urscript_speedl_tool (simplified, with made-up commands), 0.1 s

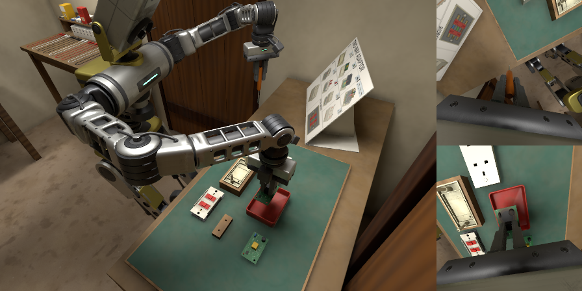R 109 564 422, -1 100 1, 83 1 -56, 13. L 126 432 814, 0 100 1, -97 1 -24, 15. Base. Camera 668, -3 68 73, 100 5 0

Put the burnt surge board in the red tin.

right: speedl(in_tool([0.006, 0.000, 0.036, 0.00, 0.00, 0.00]), a=5)
right: rq_move(254)
left: speedl(in_tool([0.000, 0.000, 0.000, 0.00, 0.00, 0.00]), a=5)
left: rq_move(255)
set_base([0.000, 0.000, 0.00])
